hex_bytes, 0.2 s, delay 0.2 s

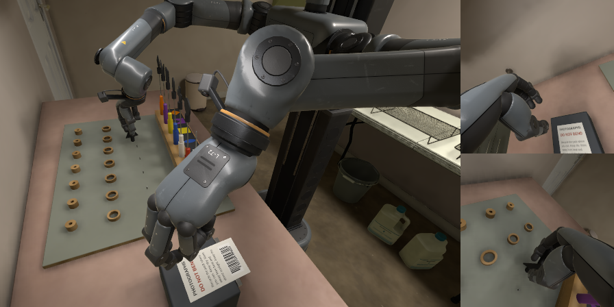R -288 437 662, 6 99 -9, -60 11 79, 15, tips 17 31 123, 25 63 124, 6 62 125, -13 40 67. L -29 269 176, 0 100 0, 65 0 76, 34, tips 17 -22 123, 26 -73 125, 6 -72 124, -13 -40 66. Base. Camera 1315, 6 60 79, 100 -10 0

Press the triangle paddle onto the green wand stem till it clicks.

8047FA806800800800F9A8018288007FD7DF8008007D6801800800800800800800800800800A4A800800800800800800800800800800800800800800800
